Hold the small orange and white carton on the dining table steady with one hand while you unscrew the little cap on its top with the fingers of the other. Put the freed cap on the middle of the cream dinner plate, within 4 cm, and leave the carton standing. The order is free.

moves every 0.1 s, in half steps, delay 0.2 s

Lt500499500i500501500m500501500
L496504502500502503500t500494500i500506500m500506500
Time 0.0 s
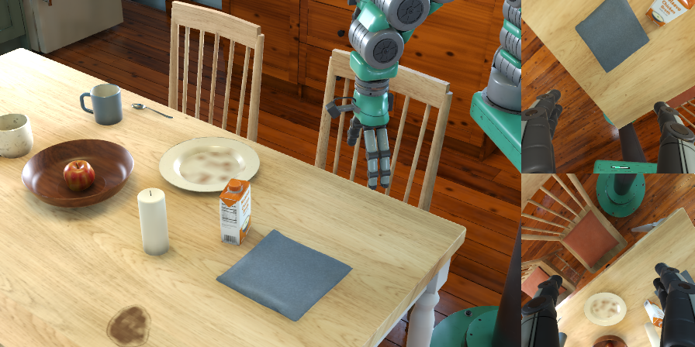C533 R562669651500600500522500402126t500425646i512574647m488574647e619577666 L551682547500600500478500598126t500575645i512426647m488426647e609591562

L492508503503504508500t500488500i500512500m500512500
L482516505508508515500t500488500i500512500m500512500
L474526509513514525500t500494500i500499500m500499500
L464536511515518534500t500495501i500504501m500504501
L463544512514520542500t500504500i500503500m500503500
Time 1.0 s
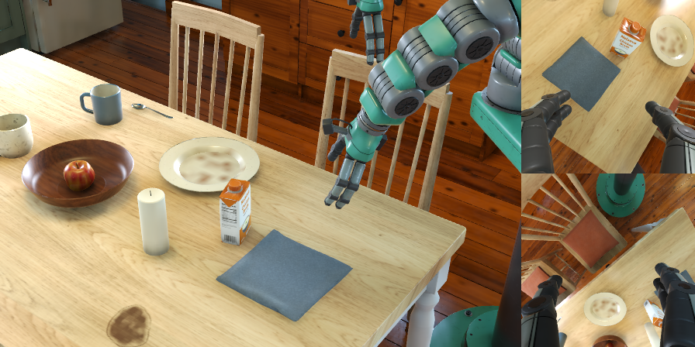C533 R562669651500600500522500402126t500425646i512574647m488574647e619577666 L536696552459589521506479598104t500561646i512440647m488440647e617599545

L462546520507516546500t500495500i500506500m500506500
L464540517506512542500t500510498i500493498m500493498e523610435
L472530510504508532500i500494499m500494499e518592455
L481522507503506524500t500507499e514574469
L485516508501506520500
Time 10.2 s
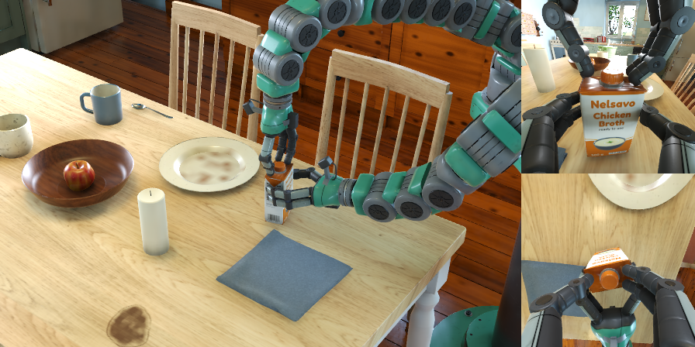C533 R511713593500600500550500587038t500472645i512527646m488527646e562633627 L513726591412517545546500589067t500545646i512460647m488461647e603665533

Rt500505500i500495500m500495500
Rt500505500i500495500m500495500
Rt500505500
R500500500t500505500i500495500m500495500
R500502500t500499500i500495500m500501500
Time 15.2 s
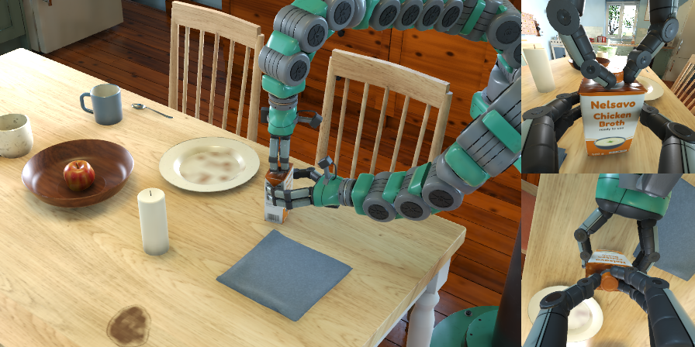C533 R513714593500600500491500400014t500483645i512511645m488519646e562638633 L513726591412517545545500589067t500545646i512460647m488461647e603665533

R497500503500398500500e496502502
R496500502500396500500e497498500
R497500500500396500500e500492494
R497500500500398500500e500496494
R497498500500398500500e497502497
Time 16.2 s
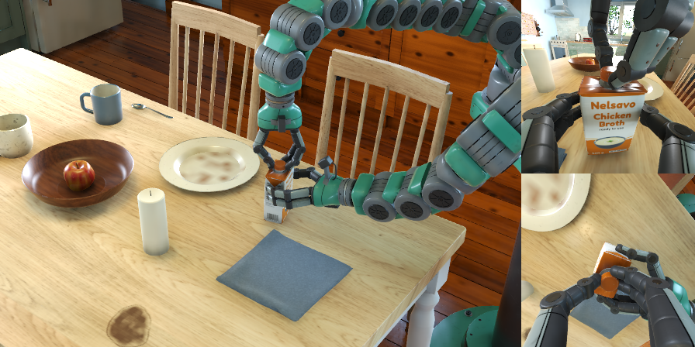C533 R512713593500600500599500516014t500483645i512511645m488519646e560638633 L513726591412517545546500589067t500545646i512461647m488461647e603665533

R500490500t500518492i500493497m500482493
Rt500516493i500495498m500483494
hold
Ri500494498
R499498502
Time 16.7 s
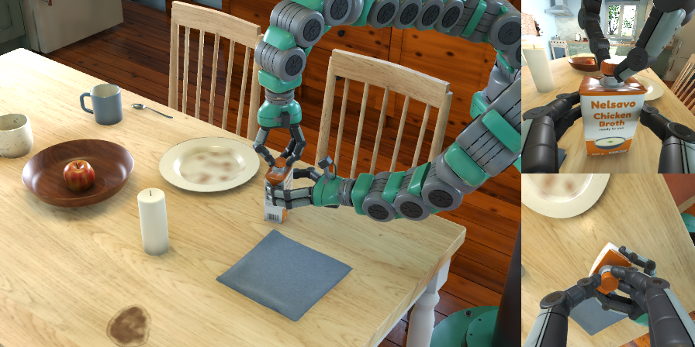C533 R512711593500600500595500531015t500483645i512512645m488519646e561637632 L513726591412517545546500589067t500545646i512461647m488461647e603665533

R496488505
R491478513500504500500
R475474534500524503500
R460478558499546504500 L500498497
R450488573496562507500 L495490493
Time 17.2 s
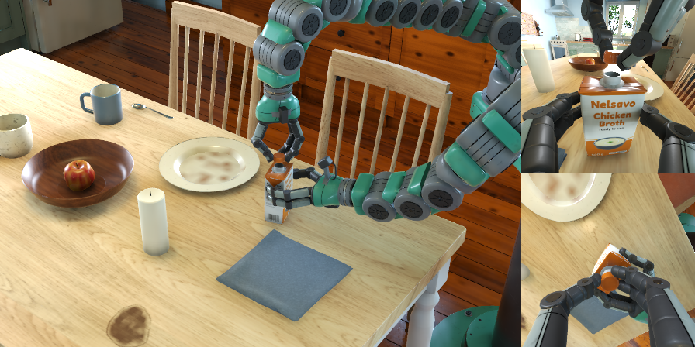C533 R509707597499600500597501524015t500483645i512512645m488519646e560635634 L513726591412517545546500589067t500545646i512461647m488461647e603665533

R444502579496570507500 L491480486
R446514580495572506500t500517493i500492497m500481493 L478472473
R441520579493574508500t500519491i500490496m500479491 L467470458
R446528577493574508500t500521490i500489495m500477490 L460476449
R443536575492574509500t500522489i500488495 L454486446
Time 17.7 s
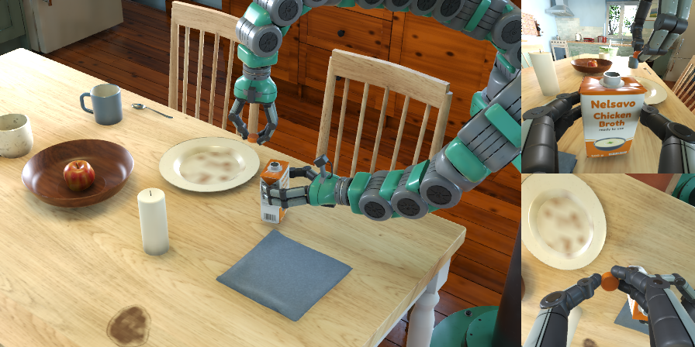C533 R496708615494600498595505470015t500483645i512512645m488519646e557630643 L510723587412517545546500589067t500545646i512461647m488461647e603662532

R445542569491572508500 L450500448
R448552566489572506500m500476490 L449512458
R453560560489572506500 L447522469
R456564547489566506500 L451526489
R464566532490550505500 L462520498
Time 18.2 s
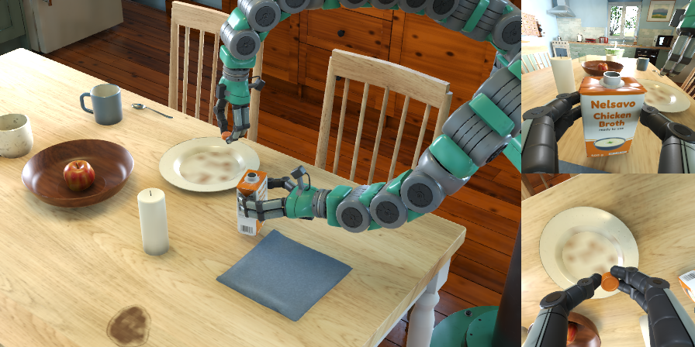C533 R481719634486599496555504417014t500484644i512511645m488519646e550635654 L497722574413517546546500589067t500545646i512461647m488461647e596659532

R473562519493532505500 L478516504
R484548510497518503500 L489508506
R493530505 L496500502
R497512500t500517493i500494498m500480492
Rt500515494i500495498m500481492
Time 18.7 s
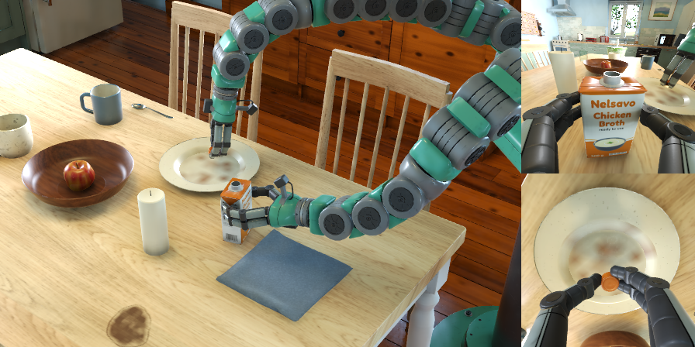C533 R474735640482598496523500403014t500484644i512511645m488519646e545646658 L490726574412517545546500589067t500545646i512461647m488461647e588663536

R498498499
hold
R500502500 L500502500t500486499i500512498m500512498
R497512500 Lt500495500i500504500m500504500
R496524502 Lt500501500i500499500m500499500
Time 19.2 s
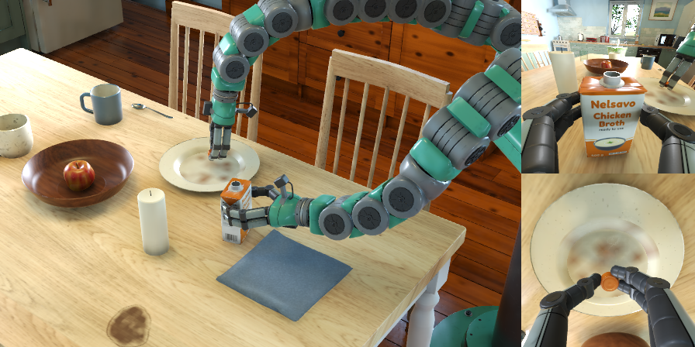C533 R474735640482598496524500403015t500483645i512512645m488519646e545646658 L490726574412517545546500589067t500545646i512461647m488461647e588663536

R496530502499500502500 Lt500501500i500499500m500499500
R499528502 Lt500501500i500498500m500498500
R502522501 Lt500501500i500498500m500498500
R503516500 Lt500505500i500493500m500493500
Lt500512500i500487500m500487500
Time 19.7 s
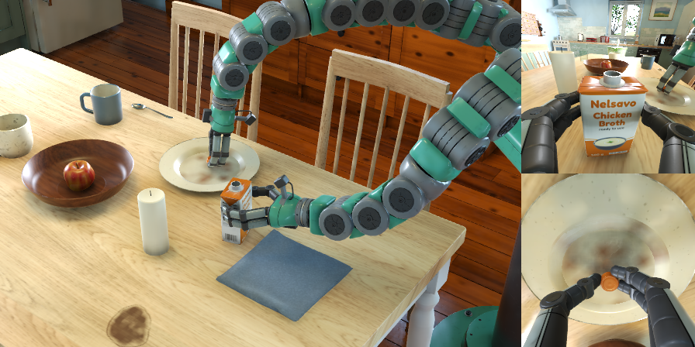C533 R473741640481598495524500403015t500483645i512512645m488519646e544650659 L490726574412517545546500589073t500548646i512458647m488458647e588663536

Lt500516500i500484500m500483500
Lt500510500
Lt500503499
hold
Rt500513495i500496499m500485494 Lt500499500
